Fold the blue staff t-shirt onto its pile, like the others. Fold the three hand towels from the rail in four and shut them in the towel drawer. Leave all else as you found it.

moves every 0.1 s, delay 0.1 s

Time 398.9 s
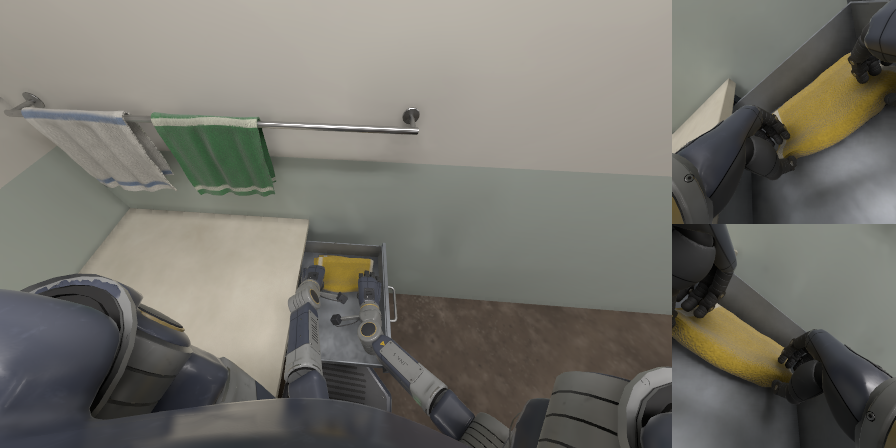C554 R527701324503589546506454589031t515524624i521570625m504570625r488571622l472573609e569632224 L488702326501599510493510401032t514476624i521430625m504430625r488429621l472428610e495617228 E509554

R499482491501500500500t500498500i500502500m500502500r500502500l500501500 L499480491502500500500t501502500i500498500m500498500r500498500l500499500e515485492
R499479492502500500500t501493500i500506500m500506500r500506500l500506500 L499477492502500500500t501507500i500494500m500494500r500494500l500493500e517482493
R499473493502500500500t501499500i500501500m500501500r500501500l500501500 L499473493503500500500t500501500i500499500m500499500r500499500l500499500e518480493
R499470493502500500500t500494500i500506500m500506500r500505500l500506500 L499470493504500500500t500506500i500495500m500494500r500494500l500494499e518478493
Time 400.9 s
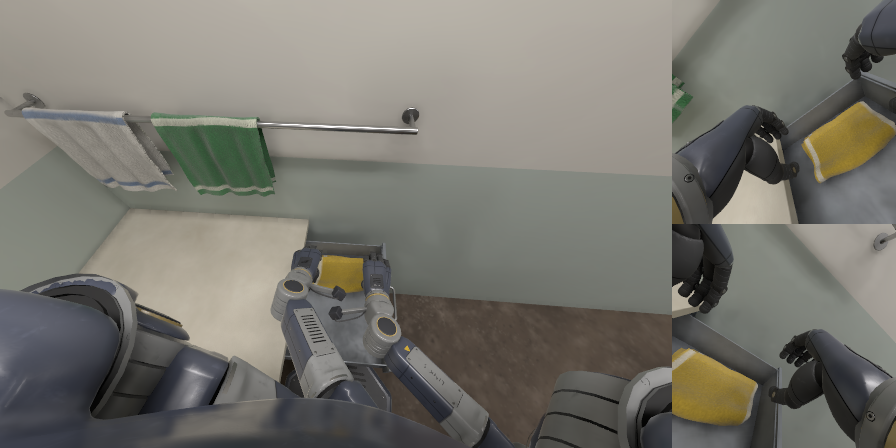C554 R528660323503587549507450587048t515515624i521578625m504578625r488579622l472581610e577629216 L487660325505597524486525404047t515484625i521422625m504422625r488421621l472419609e517590228 E509554

R505469512 L493470510507507498500e503502513
R505471513501500501500 L492472512507507498500e498510510
R505474512t500501500r500499500l500499500 L492475511506506497500t500499500i500501500
R504481509500499500500i500499500 L494482507504504498500t499500500
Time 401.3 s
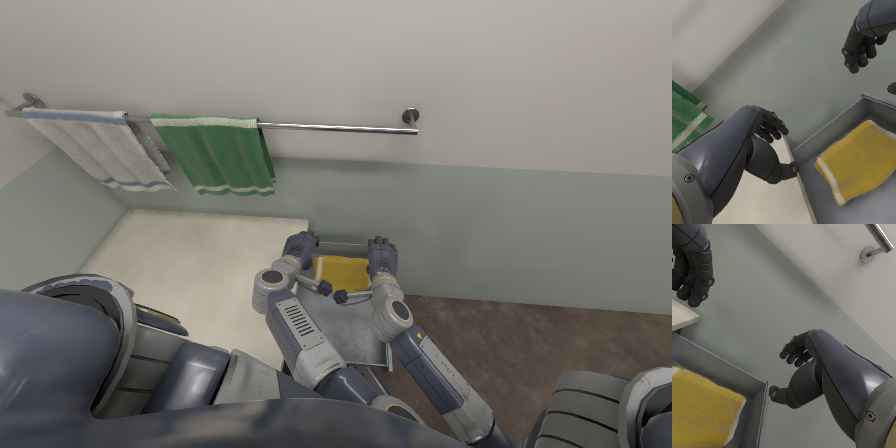C554 R530648328502587550507450586047t515516624i521578625m504577625r488578622l472580610e574630217 L484648330511594533477535409047t515484625i521422625m504422625r488422621l472420609e517594233 E509554

R503489505 L496489504503503499500t499500500
R501494502
L499498500
Lt501500500
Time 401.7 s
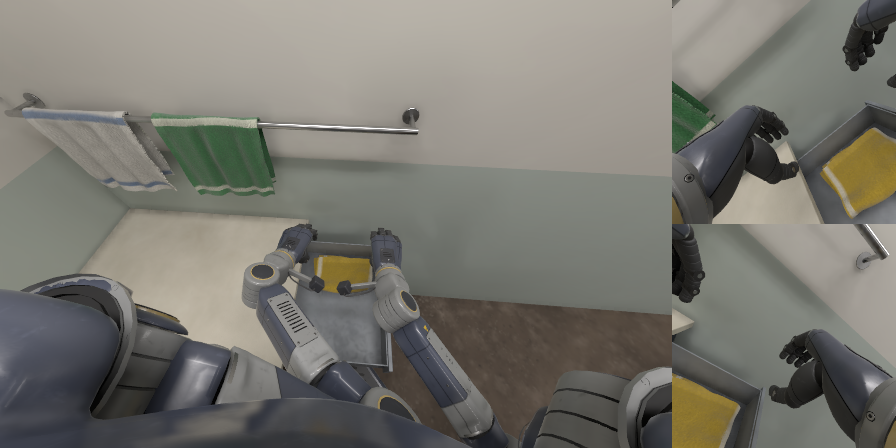C554 R531645330502587550506450587046t515517624i521577625m504577625r488578622l472580610e573631218 L484645332513593535475537411046t514484624i521423625m504422625r488422621l472420609e516596234 E509554

hold
hold
hold
L499500499
hold
L499500499
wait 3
B500500506
B500501516
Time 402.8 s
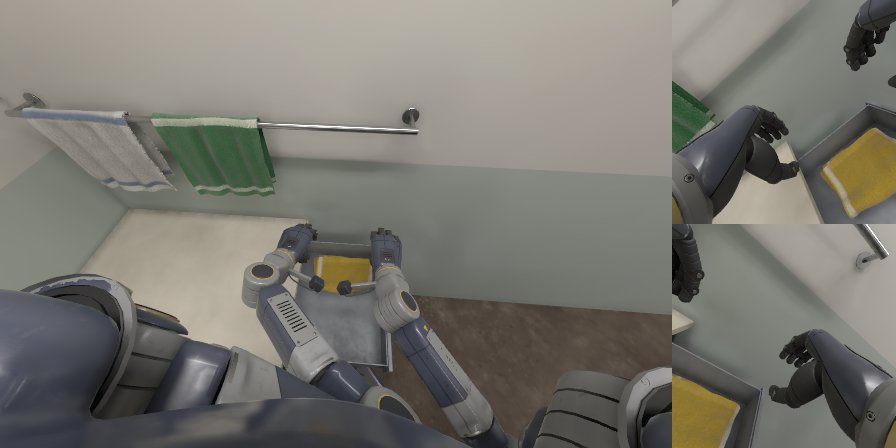C554 R531645330502587550506450587046t515517624i521577625m504577625r488578622l472580610e573631219 L484645332513593535475537410046t515484625i521423625m504422625r488422621l472420609e516596234 E509554

B501502527
B501503537
B502503546
B502503555
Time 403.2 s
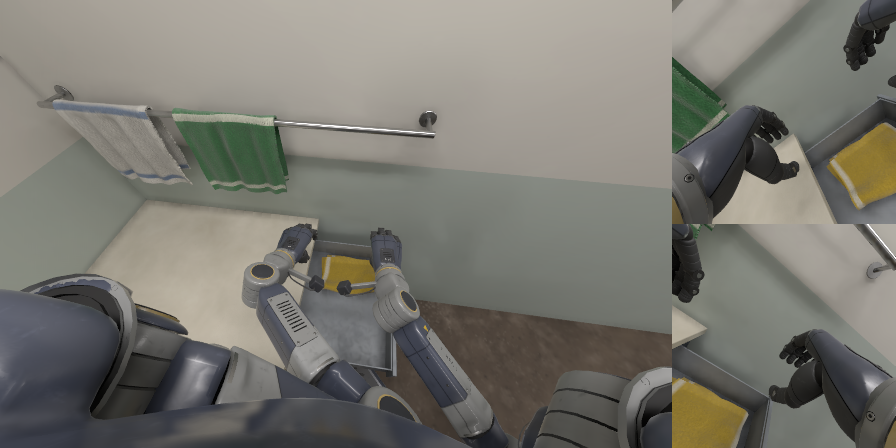C554 R531645330502587550506450587046t515517624i521577625m504577625r488578622l472580610e573631220 L483645332513593535475537410046t515484625i521423625m504422625r488422621l472420609e516596235 E509554

B502504562
B502505568
B502505573
L498500499 B502505576
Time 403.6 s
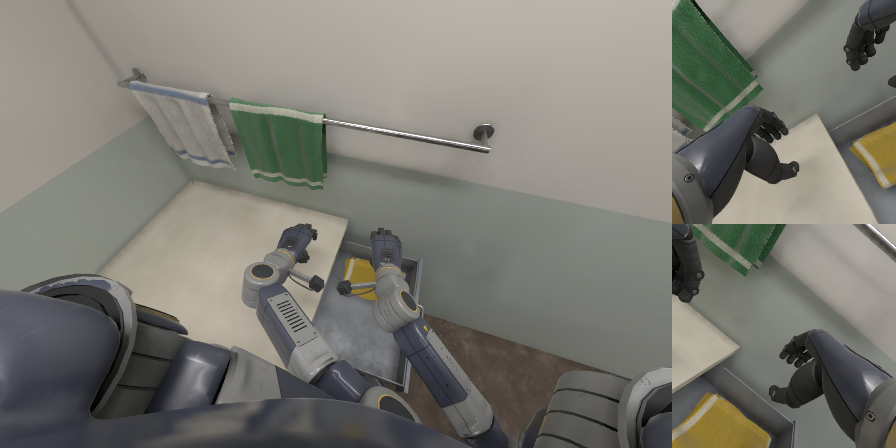C554 R531645330502587550506450587046t515517624i521577625m504577625r488578622l472580610e572631221 L483645332513593535475537410046t515484625i521423625m504422625r488422621l472420609e516596235 E509554

B502505577
B502505576
B502505575
B502505571
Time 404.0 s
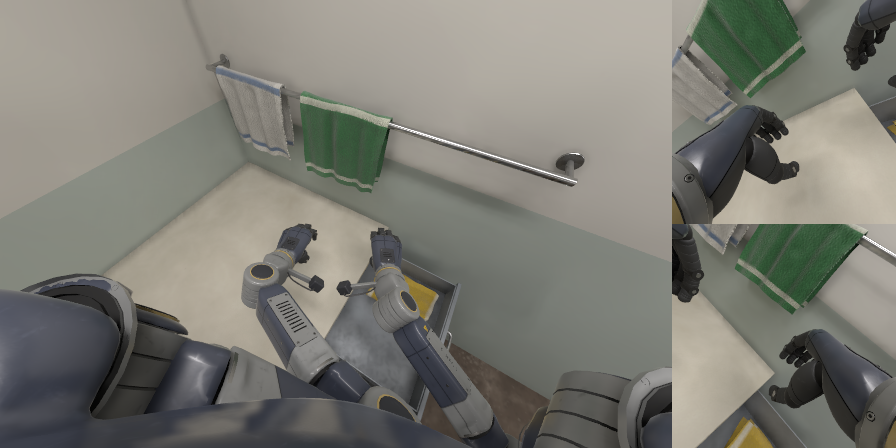C554 R531645330502587550506450587046t515517624i521577625m504577625r488578622l472580610e573631220 L483645332513593535475537410046t515484625i521423625m504422625r488422621l472420609e516596235 E509554

B502504566
B501504560
B501504552
B501503543
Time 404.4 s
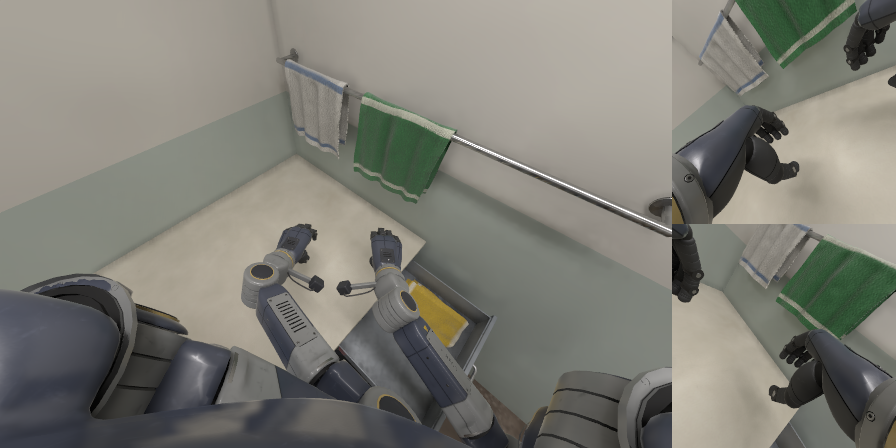C554 R531645330502587550506450587046t515517624i521577625m504577625r488578622l472580610e573631219 L483645331513593535475537410046t515484625i521423625m504422625r488422621l472420609e516596234 E509554

B501502533
B501501523
B501500512
hold
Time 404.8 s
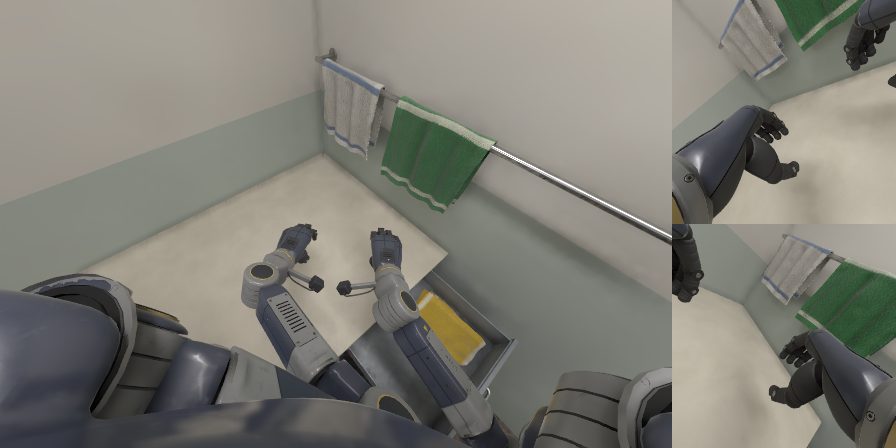C554 R531645330502587550506450587046t515517624i521577625m504577625r488578622l472580610e573631218 L484645332513593535475537410046t515484625i521423625m504422625r488422621l472420609e517596234 E509554

hold
hold
hold
hold
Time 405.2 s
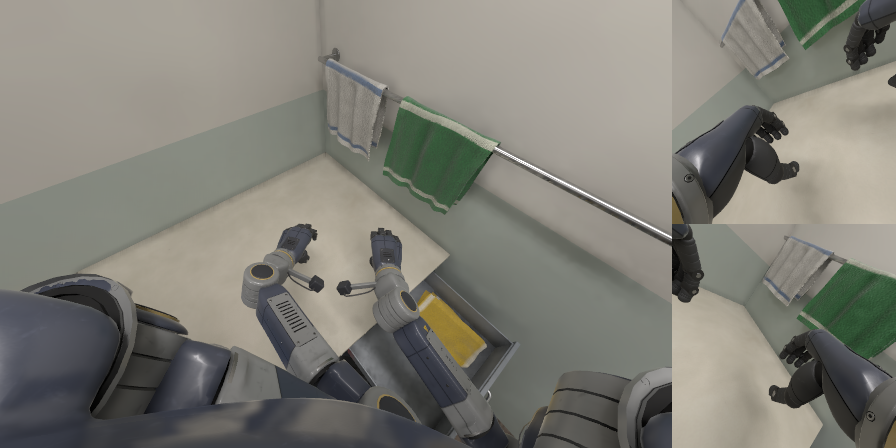C554 R531645330502587550506450587046t515517624i521577625m504577625r488578622l472580610e573631218 L483645332513593535475537410046t515484625i521423625m504422625r488422621l472420609e516596234 E509554

R500497499 L500497501
R501493497501501500500 L502493502501501499500
R502487495501503500500 L505487504502503499500
R504481494502504499500 L507481507502504499500
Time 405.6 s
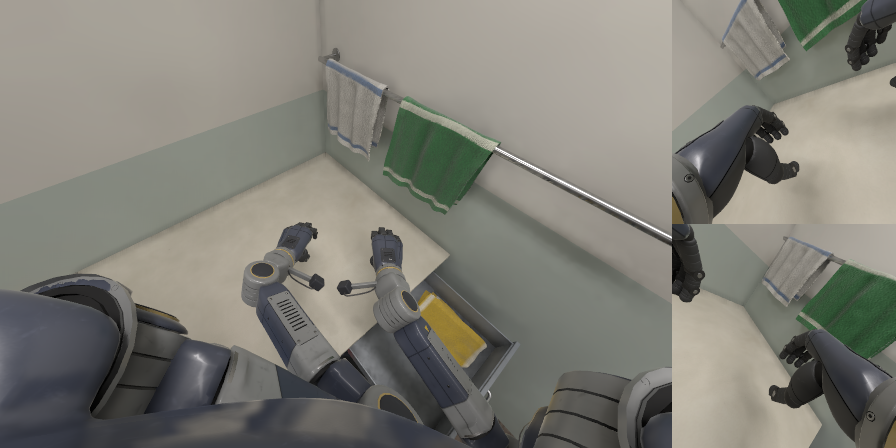C554 R532643329503586550507450586046t515517624i521577625m504577625r488578622l472580610e573631218 L484643333514592535475538411046t515484625i521423625m504422625r488422621l472420609e516596235 E509554

R506475493502505499500 L510475511503505498500
R507471492502505499500 L513471513504506497500
R508469493503506499500 L514469514504506498500
R509469494503506498500 L514469515504507498500m500501500r500501500l500501500e504499518
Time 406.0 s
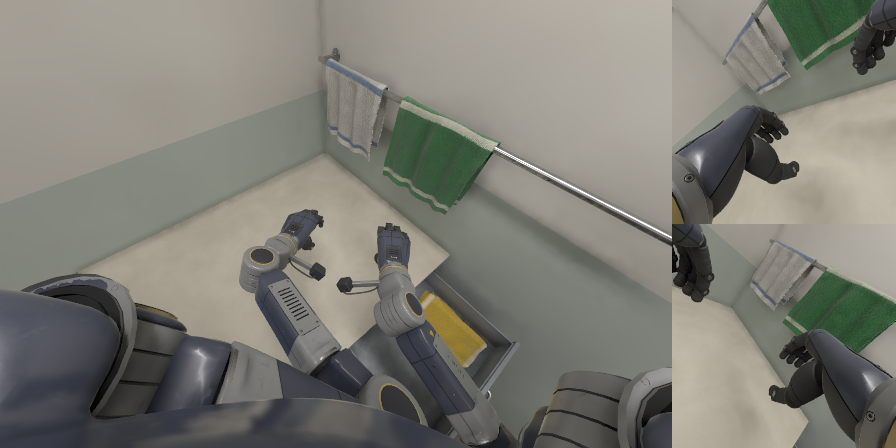C554 R535631327507585553513447584046t515517624i521577625m504577625r488578622l472580610e572631219 L490632338520590538468543415046t515484625i521423625m504422625r488422621l472420609e517597240 E509554

R509469495503506499500 L515469515504507497500e505497520
R510469496503506499500 L516470515505506497500e502499516
R510470497503506499500 L516470515505506497500e496509514
R510471498503506498500 L516470515504507497500e490519515
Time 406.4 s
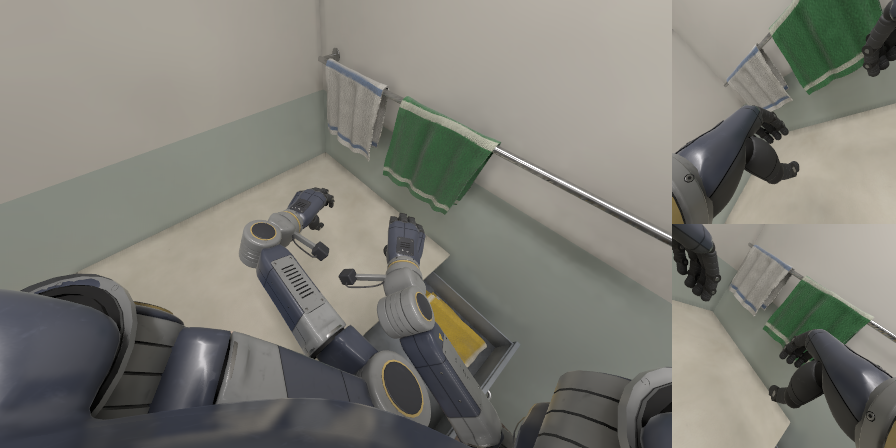C554 R540618325514582555520443580046t515517624i521577625m504577625r488578622l472580610e568633223 L497618345527587542462549422046t515484625i521423625m504423625r488423622l472421609e518597248 E509554

R510471499503506498500 L516471514504507497500e490517517
R511471501503506499500t500501500m500499500 L517472515504506497500e496506519
R512472502503507499500i500499500 L517472516505506497500e495505520
R512472502503507499500 L518472515505507497500e496503521
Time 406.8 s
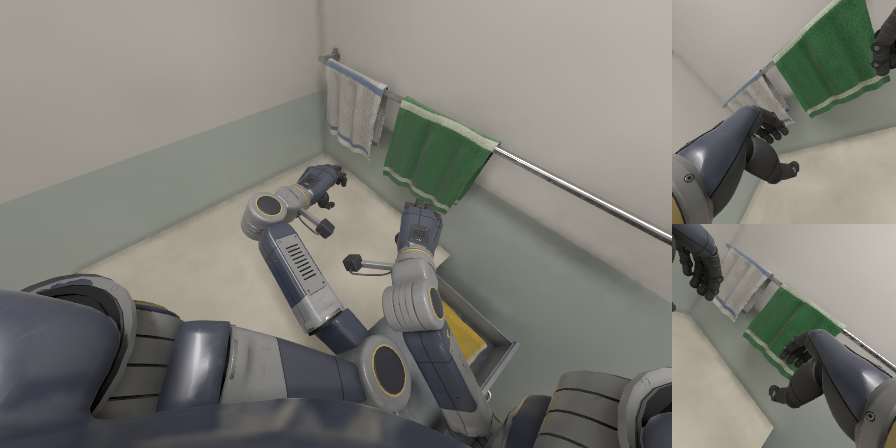C554 R545605325520579557526439575045t515517624i521577625m504577625r488578622l472580610e561634231 L505605353534583544456555429046t515484625i521423625m504423625r488423622l472421609e515602256 E509554

R512472502503506499500 L518473515504507497500
R512473503503506499500 L518472515504506497500e500495522
R513473505503506499500 L519472515504506498500e496499522
R513473505503506499500r500499500l500499500 L519473515505506497500t500499500i500501500e499494521
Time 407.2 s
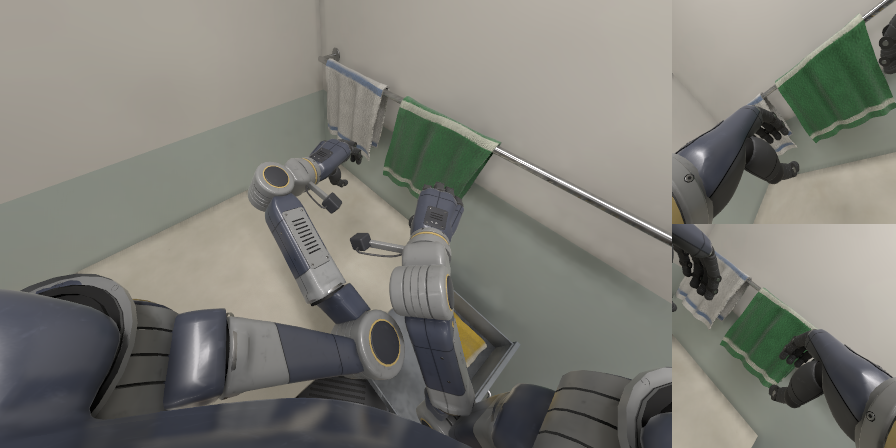C554 R551593327527576558532436569044t515517624i521577625m504577625r488578622l472580610e551634241 L514593360541579545451561437046t515484625i521423625m504423625r488423622l472421609e514601266 E509554

R512473506503506498500 L519474516505506497500e500491521
R512474507503506498500 L519474516504507497500e496495522
R513474507503506499500 L520474515504507497500e496493522
R513474508503506499500 L520474515504506497500e499488520
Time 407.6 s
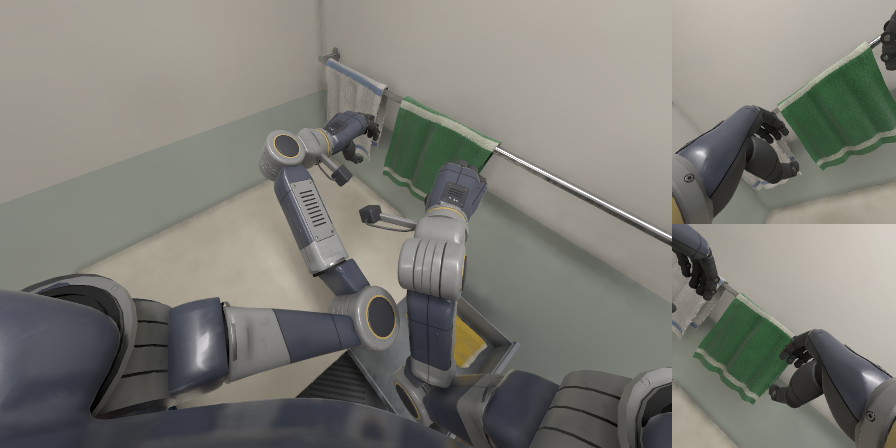C554 R557581330534573559537432563044t515517624i521577625m504577625r488577622l472579610e542631253 L523581367549575545448566446045t515483625i521424625m504423625r488423622l472421609e513597275 E509554

R513475509503507499500 L520474516504506498500e496491522
R514475511502508499500 L520475516503507498500e494490525
R517475514501508499500 L521476516502508498500
R520477516501508500500 L522476517501509499500
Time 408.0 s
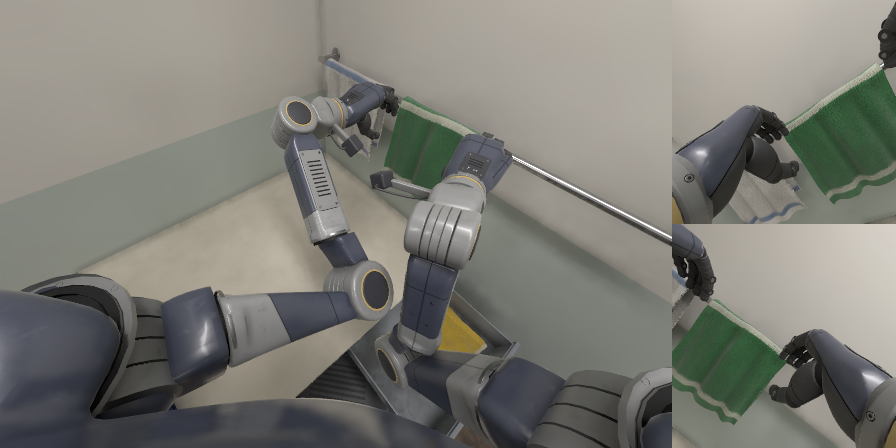C554 R563571334540571557542430558044t515517624i521577625m504577625r488577622l472579610e535626264 L532571374555572543445569454045t515483625i521424625m504423625r488423622l472421609e512593283 E509554

R518481516501507500500 L519480514501508500500
R515485513500506500500 L515485510501506500500
R510489508500504500500 L510489505500503499500
R506493503501502500500 L505493502500502499500
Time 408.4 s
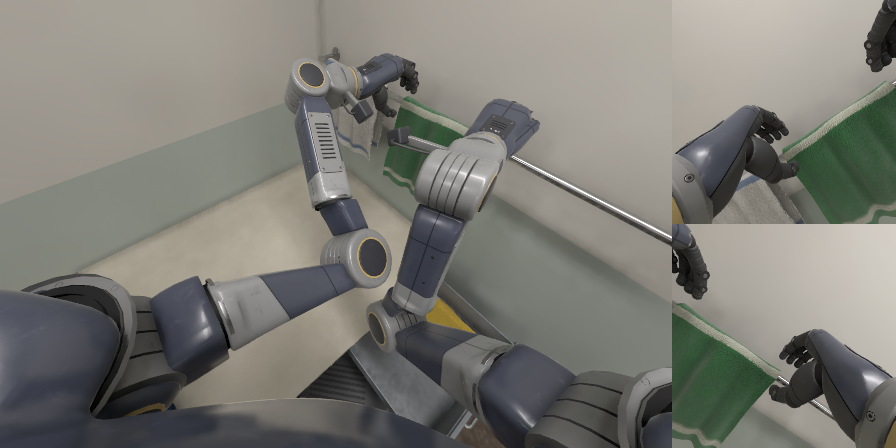C554 R572562342546572552549430552044t515517624i521577625m504577625r488577622l472579610e532617277 L541562381560571536440570462045t515483625i521424625m504423625r488423622l472421609e511584292 E509554

R502497500501501499500 L502496500
hold
R499499499
hold
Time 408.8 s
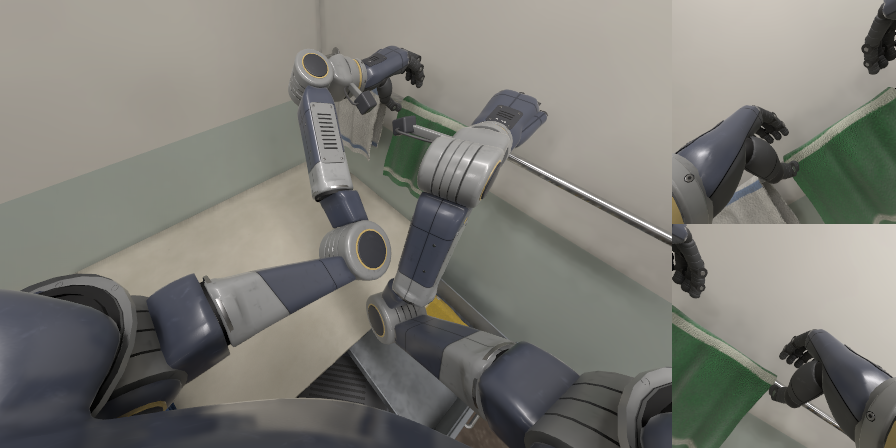C554 R573561343548571552549429551044t515517624i521577625m504577625r488577622l472579610e532616277 L542561381561571535440570462045t515483625i521424625m504423625r488423622l472421609e510583293 E509554

R500500500 L499501500
R502503502 L501503502501500499500
R504506505 L503506505503500497500
R505506507 L504508506503500496500
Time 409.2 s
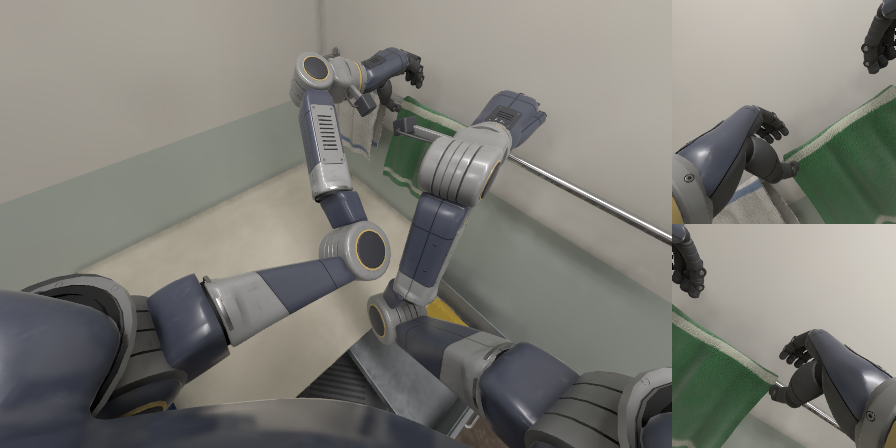C554 R574562344548571552549429551044t515517624i521577625m504577625r488577622l472579610e533617277 L543563383562569537441572464045t515483625i521424625m504423625r488423622l472421609e510584293 E509554

R505507507 L504509506503500496500
R505507507 L504508506503500497500
R505506506 L504508506503500497500
R505506505 L504506505
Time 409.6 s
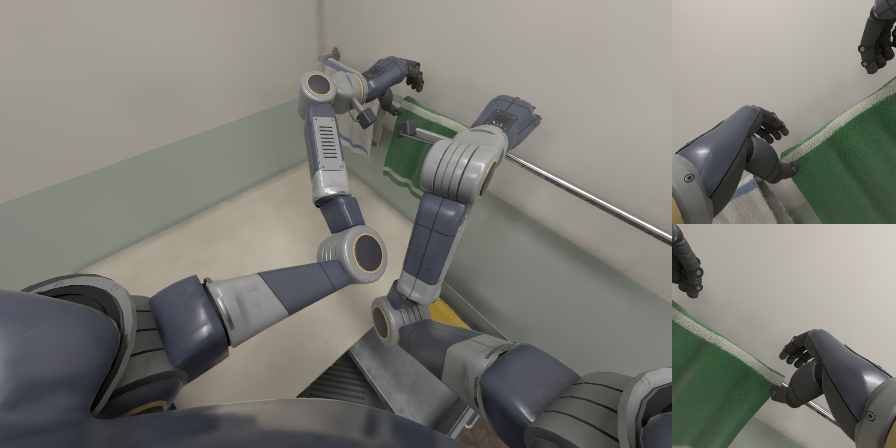C554 R577566348548571552549430551044t515517624i521577625m504577625r488577622l472579610e535619276 L545566386566564540445577467045t515483625i521424625m504423625r488423622l472421609e509587293 E509554

R504506504 L505506503e501498500
R504506504 L506506502
R504506504r500499500l500499500 L507505502t500499500r500502500l500502500
R503505503t500505500i500497500m500498500 L505504502t500495500i500503500m500501500
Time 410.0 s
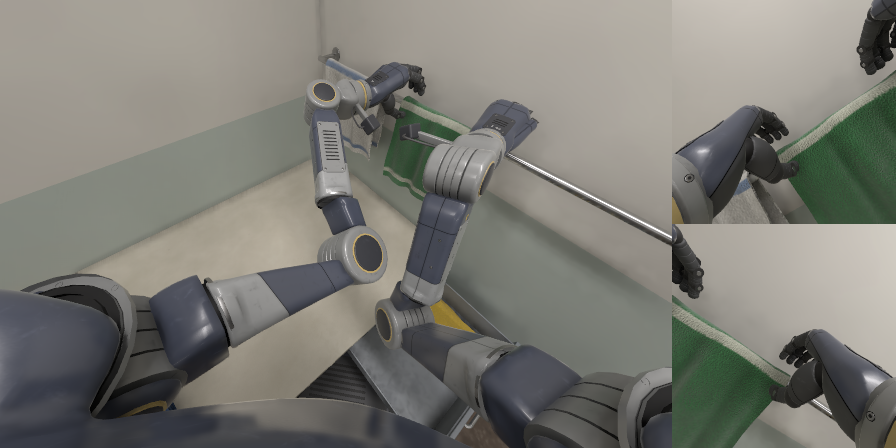C554 R579569350548571552549429551044t515517624i521577625m504577625r488577622l472579610e537620275 L548569388566564540445577467044t515483625i521424625m504423625r488423622l472421609e509586292 E509554

R502504502t500502500i500498500r500498500l500498500 L503503501t500498500i500502500m500503500r500502500
R502503502t500504500i500498500 L502503501t500496500i500503500m500502500
R502503501t500499500 L502503501t499501500i501500500
R501502500 L501501500i500499500
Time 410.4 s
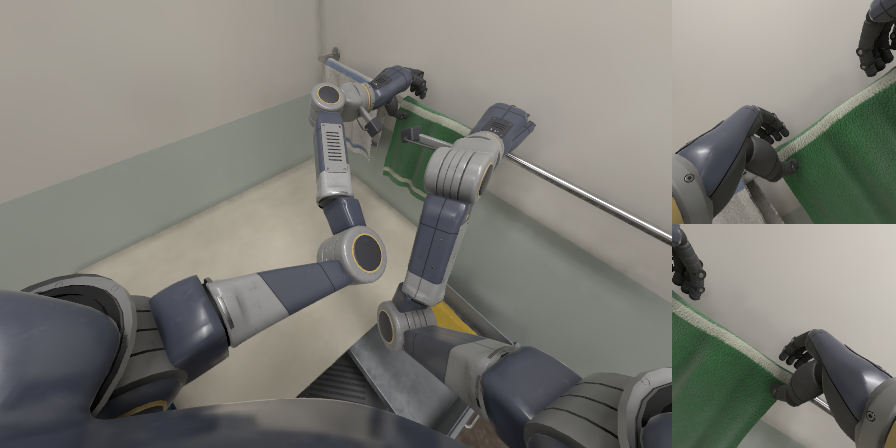C554 R580571352548571552549429551039t515521624i521574625m504575625r488575622l472577610e538621274 L550571389566564540445577467038t515479625i521427625m504425625r488425622l472422609e509587293 E509554

Li500499500
Lt500501500
Rt500503500i500498500m500497500r500497500l500497500 Lt500497500i500503500m500503500r500503500l500503500
Rt500504500m500499500r500494500l501494500 Lt500495499i500502500m500501500r500506500l500506500
Rt500502500i500498500m500498500r500498500l501498500 Lt500498500i500502500m500502500r500502500l500502500
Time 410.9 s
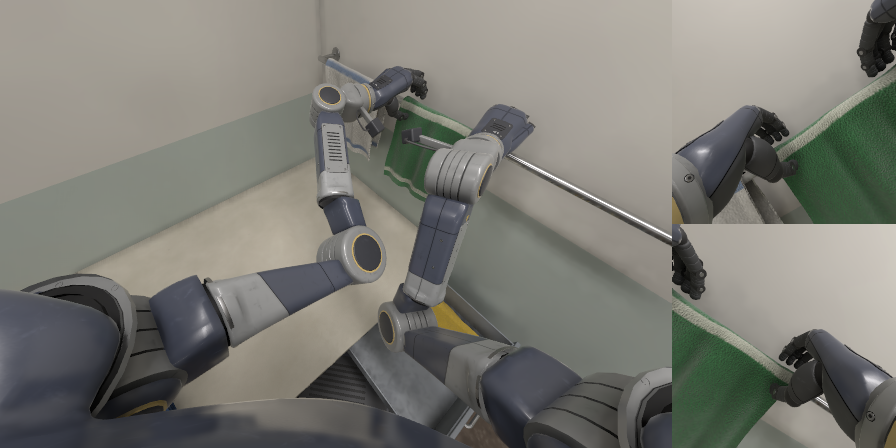C554 R580571352548571552549429551037t515521624i521573625m504573625r488573622l472575610e538621274 L550571389566564540445577467038t515479625i521427625m504427625r488427622l472424609e509587293 E509554

Rt500504500i500498500m500498500r500495500l500495500 Lt500496500i500502500r500505500l501505500
Rt500503500i500497500m500496500r500499500l500499500 Lt500498500i500503500m500503500r500501500l501502500
Rt500504500i500498500m500499500r500496500l500496500 Lt500497500m500501500r500504500l500505500
Rt500501500i500498500m500498500r500501500l500501500 Lt501492498i500505499m500503499r500504500l500504500
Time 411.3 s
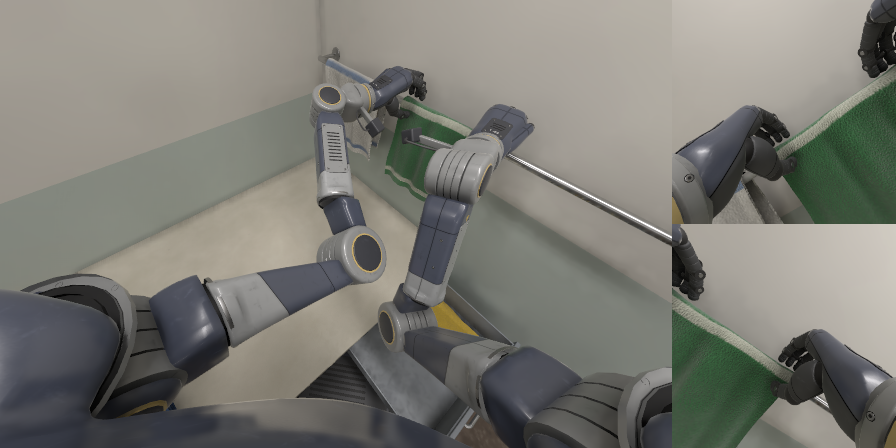C554 R580571352548571552549429551031t515524624i521570625m504570625r488569622l473571610e538621274 L550571389566564540445577467031t515476624i521430625m504429625r488431622l473429609e509587293 E509554

Lt500498500i500501500m500501500
Rt500502500i500497500m500496500r500499500l500499500 Lt500494499i500503500m500502500l500502500
Rt500504499i500498500m500499500r500495500l500495500 Lt500491498i500505499m500503500r500502500
Rt500502500i500498500m500498500r500498500l500498500 Lt501488497i500507498m500504499l500502500
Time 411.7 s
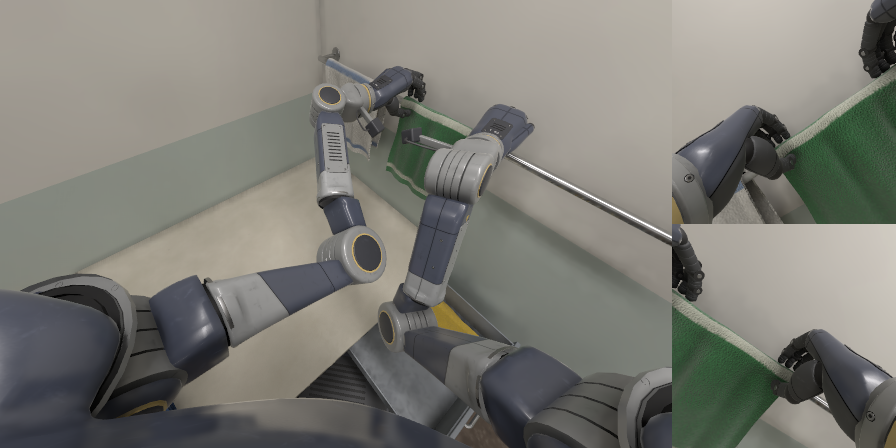C554 R580571352548571552549429551027t516526625i521567625m504568625r488568622l472570610e538621274 L550571389566564540445577467023t515470624i521433625m504431625r488435622l472433610e509587293 E509554

Rt500505499i500498500r500495500l500495500 Lt501489497i500506498m500504499r500502500l500502500
Rt499502500i500497500m500497500r500498500l500498500 Lr500502500l500502500
Rt500503500i500498500m500499500r500496499l500496500 Lm500502500
Rt500508498i500496499m500497499r500497500l500497500 Ll500501500
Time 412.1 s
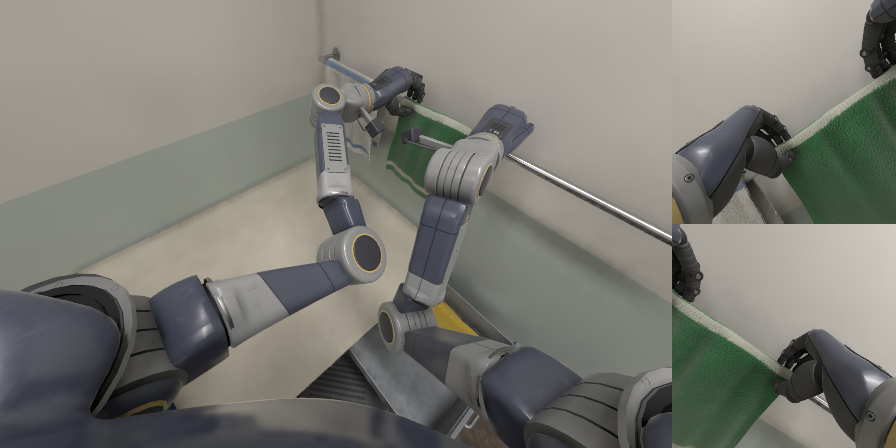C554 R580571352548571552549429551022t515528624i521565625m504565625r488563622l472565610e538621274 L550571389566564540445577467017t516468623i521436624m504435624r488437622l472435610e509587293 E509554

Rt501514496i500493498m500496499r500497500l500497500 Lt501490497i499505499
Rt501514496i500493498m500496499r500498500 Lr500502500l500501500
Rl500499500 Lm500502499
Rr500498500l500499500 Li500506499
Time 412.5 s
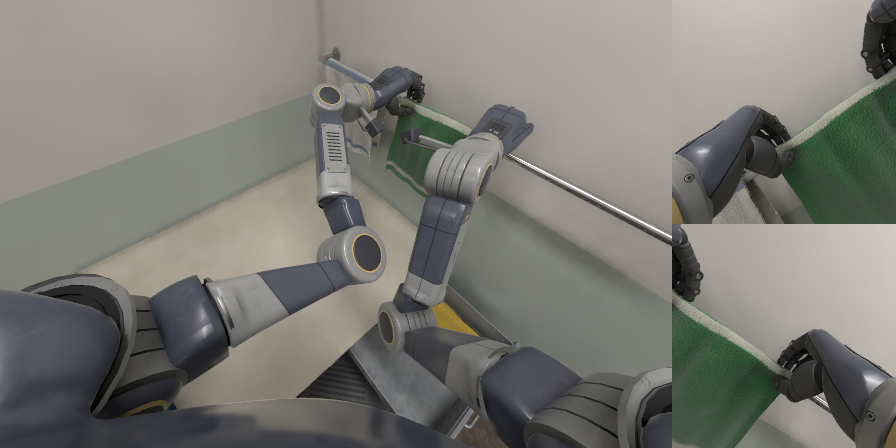C554 R580571352548571552549429551017t516531624i521563625m504563625r488561622l472562610e538621274 L550571389566564540445577467017t516467623i521436624m504435625r488438622l472436609e509587293 E509554

Rt501512496i500494498m500497499 Ll500501500
hold
Lt500490498m500502500
Rt500512497
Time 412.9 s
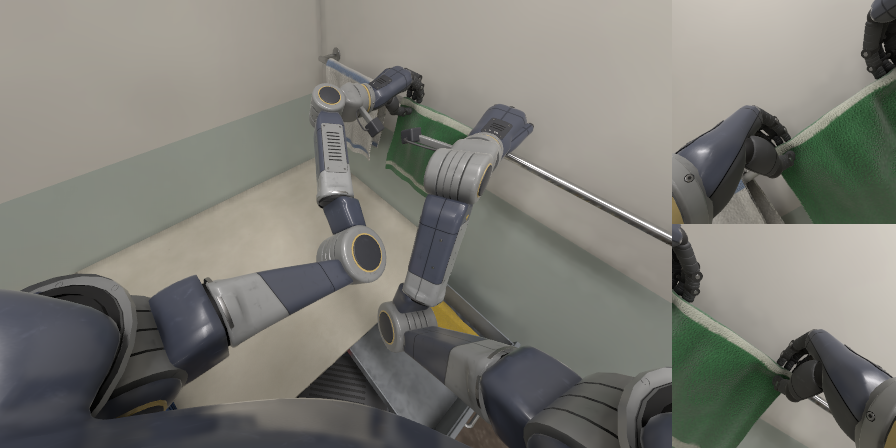C554 R580571352548571552549429551015t516532623i521562625m504563625r488560622l472561610e538621274 L550571390566564540446577467016t516467623i521437625m504436624r488438622l472437609e509586293 E509554

Lt500489497r500502500
Li500506499m500503500l500501500
Rl500499500
R502500500t501516495i499492498m500496499 Lt500485495i500509498m500504499r500502499l500502500
R501499499t501519493i499490497m500495498 L501500499t501482494i500511497m500505498r500503499
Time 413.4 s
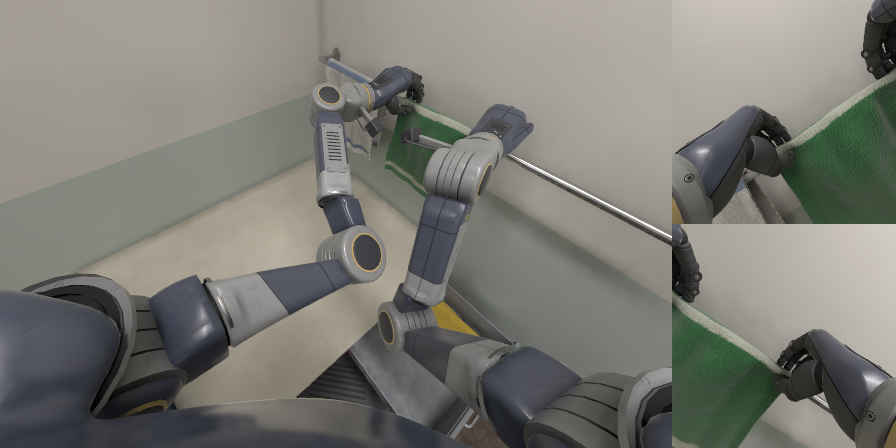C554 R580570352548571552549429551015t516533624i521562625m504563625r488560622l472560610e538621274 L550571390566563540446577467014t516466623i521438625m504437625r488439622l472439609e509586293 E509554

R500498499r500498499 L500499498t501481493
R500497498l500499500 L499498497500500500500
R500497498 L500499498i499509497m500503499r500502500l501501500
R500498499 L501499498i499509497
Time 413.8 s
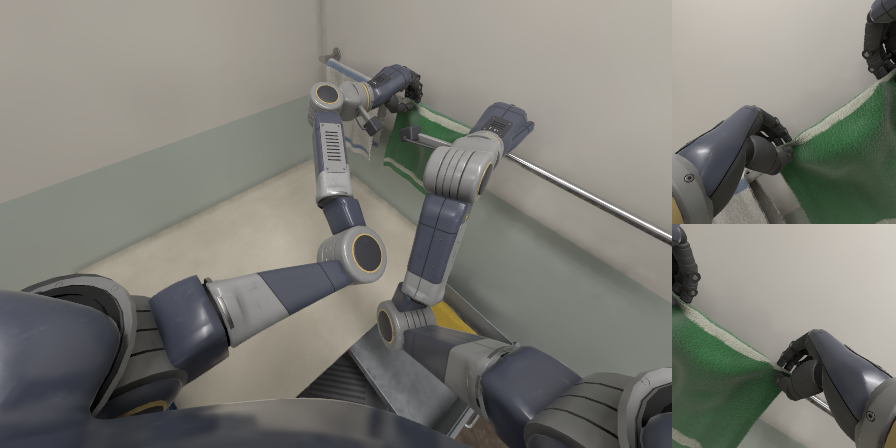C554 R579569351548571552549429551005t516540621i520559624m504560624r488558621l472560610e538620275 L549569389566563540446577467004t517460622i521440625m504441623r488442621l472440609e510587293 E509554

R500499499t501512496i500492498m500497499r500499500 L500499498m500502500l500501500
R499498498 L499498497t501487496m501502500r500501500l500501500
R498498497 L498498497i500510497m501503500l500501500
R498497497t501513495i500490497m500496499r500499500l500499500 L498497497t501487495m500503499r500501500l500501500
